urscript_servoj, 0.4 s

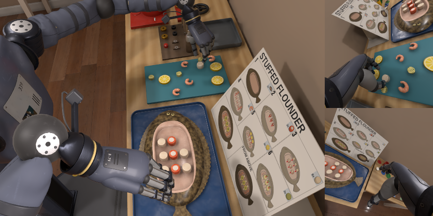R joints 105 66 -70 123 -97 95 -124, 458 -259 310, 0 0 -100, 100 0 0, 96, tips 15 -12 123, 21 106 124, 4 106 125, -13 107 122, -28 104 102. L joints 72 53 -68 63 107 -68 -54, 629 358 75, 0 -1 -100, -55 84 0, 23, tips 15 -21 124, 15 -73 125, 6 -43 74, -10 -40 66, -21 -39 59. Torso joints 644. Base. Camera 565 -485 824, -9 62 -78, 99 0 -11
servoj([1.8353, 1.1468, -1.2162, 2.1503, -1.6973, 1.6580, -2.1708]) # right
rq_move(0) # right
set_thumb([0.015, -0.012, 0.123]) # right
set_index([0.021, 0.106, 0.124]) # right
set_middle([0.004, 0.106, 0.125]) # right
set_ring([-0.013, 0.107, 0.122]) # right
set_little([-0.028, 0.104, 0.102]) # right
servoj([1.2555, 0.9275, -1.1875, 1.1055, 1.8623, -1.1896, -0.9451]) # left
rq_move(195) # left
set_thumb([0.015, -0.021, 0.124]) # left
set_index([0.015, -0.073, 0.125]) # left
set_middle([0.006, -0.043, 0.074]) # left
set_ring([-0.010, -0.040, 0.066]) # left
set_little([-0.021, -0.039, 0.059]) # left
set_torso([0.644])
set_base([0.000, 0.000, 0.0000])

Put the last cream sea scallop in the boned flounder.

servoj([1.8343, 1.1476, -1.2167, 2.1516, -1.6980, 1.6572, -2.1703]) # right
servoj([1.2611, 0.9270, -1.2126, 1.0818, 1.8755, -1.1668, -0.9487]) # left
set_index([0.015, -0.072, 0.125]) # left
set_ring([-0.010, -0.040, 0.065]) # left
